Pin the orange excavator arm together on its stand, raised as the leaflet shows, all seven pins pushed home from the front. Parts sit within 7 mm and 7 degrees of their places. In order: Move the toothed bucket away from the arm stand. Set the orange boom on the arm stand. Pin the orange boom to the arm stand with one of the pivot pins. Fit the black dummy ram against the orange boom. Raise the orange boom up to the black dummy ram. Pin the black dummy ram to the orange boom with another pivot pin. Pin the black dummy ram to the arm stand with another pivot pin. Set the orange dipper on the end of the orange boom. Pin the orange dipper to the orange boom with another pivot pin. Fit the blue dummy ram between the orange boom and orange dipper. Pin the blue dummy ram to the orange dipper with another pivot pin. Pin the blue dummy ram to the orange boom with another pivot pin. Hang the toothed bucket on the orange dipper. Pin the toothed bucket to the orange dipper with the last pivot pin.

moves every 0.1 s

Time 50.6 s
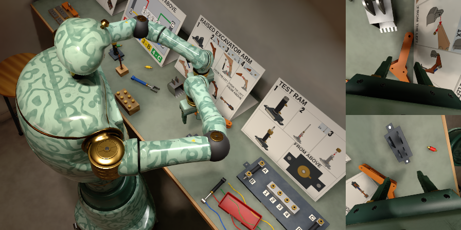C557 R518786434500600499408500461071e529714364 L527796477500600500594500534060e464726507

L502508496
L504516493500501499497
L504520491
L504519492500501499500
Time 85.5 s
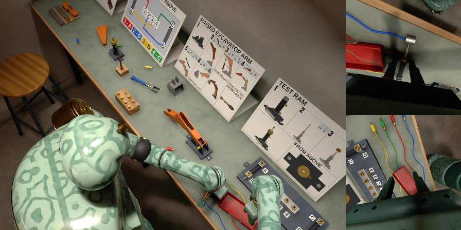C557 R572784329507599486412499452050e548710269 L539814366514598516429499571033e467769389

hold
hold
hold
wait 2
R494499508500497500500 L500489500
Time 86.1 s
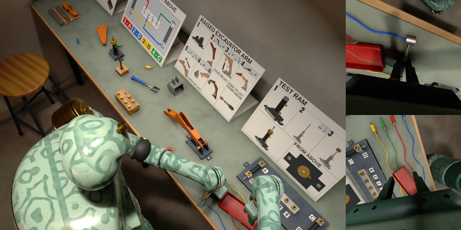C557 R572784329507599486412499452050e548710269 L539814366514598516429499571014e467769389

R487499517500494499500 L500479499499499499500e501499499
R480499526499491499500 L498474496492492495500
R476498530499490499500 L497475492484485490500
R479498527500491499500 L496479489478480487500
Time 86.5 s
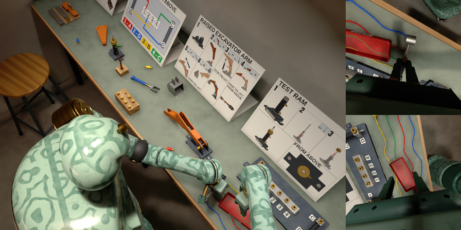C557 R564783340510598486419500441050e548710277 L538804364521598505422513561014e464771389

R485499520500493500500 L495484488475478487500
R491500511500496500500 L495485487472478489500e470515504
L496484487470478490500
L495484487468479492500
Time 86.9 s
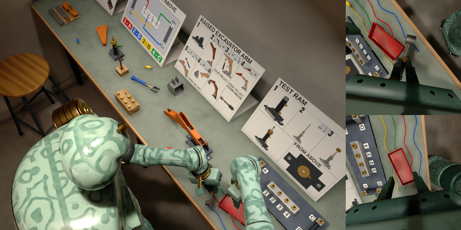C557 R559783345511598486423500436050e548710282 L536797358541588476413545519014e451778389

L495484487467481495500
L494483488466482497500
L494482488465484498500
L494482488464486500500
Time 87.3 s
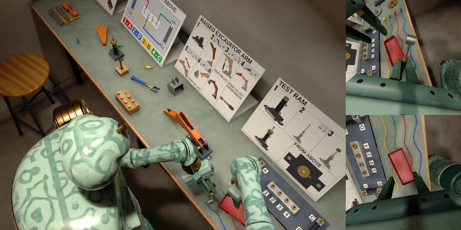C557 R560783345511598487423500436050e548710282 L534790353555566449417547470014e437782384

L494481488464488502500
L493481489463491504500
L493482490464493504500e482502499
L494484492470496504500e486501504
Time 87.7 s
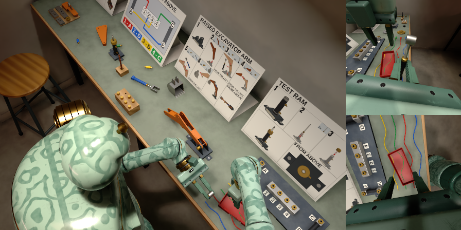C557 R560783345511598487423500436050e548711282 L531782348562535430422516439014e428783379

L495488494478498504500e491500499
L497494496487499502500
hold
hold
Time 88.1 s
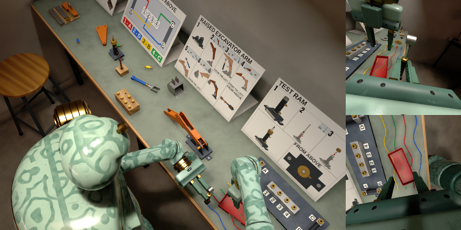C557 R560783345511598487423500436050e548710282 L530779346563521425424499436014e426783379

hold
B500501500
B499507499
B498515499
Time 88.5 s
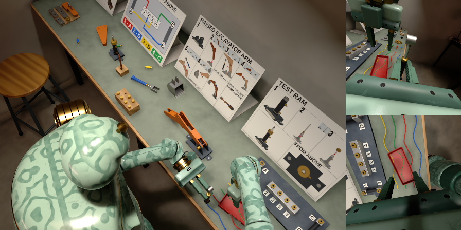C557 R559783346511598487423500436050e547710283 L530779347563521425423500436014e425783380

B497522499
B496529499
B495536498
B494542498
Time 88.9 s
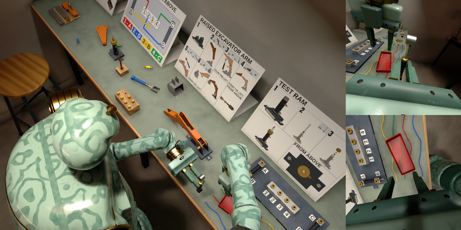C557 R551783358511598487423500437050e540710293 L522779359562521425423500436014e419783391

B494546498
B494550497
L500499500 B493553497
B492554498
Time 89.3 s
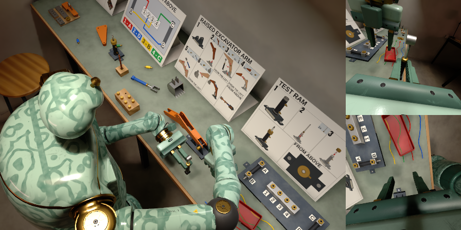C557 R540783377511598486422500437050e529710311 L511779378562521424423500437014e408783410

B492555497
B493554497
R500499500 B493551498
B493548498
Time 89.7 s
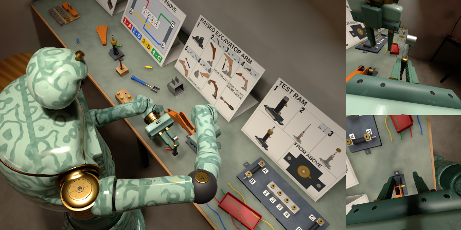C557 R529783396511598486422500438050e516710331 L499779398561521424422500437014e397783430

B494543498
B495538498
B496532498
B497525499
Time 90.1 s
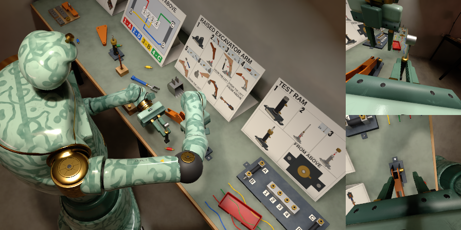C557 R521783409511598486421500438050e508710345 L491779411561521423422500438014e389783445

B498517499
B498510499
hold
hold
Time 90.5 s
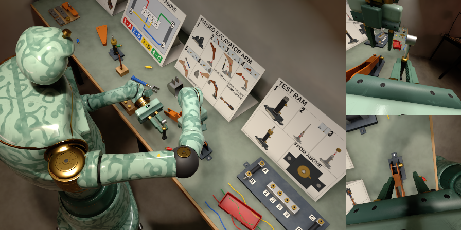C557 R519783412511598486421500438050e505710349 L489779414561521423422500438014e386783450

hold
hold
hold
hold
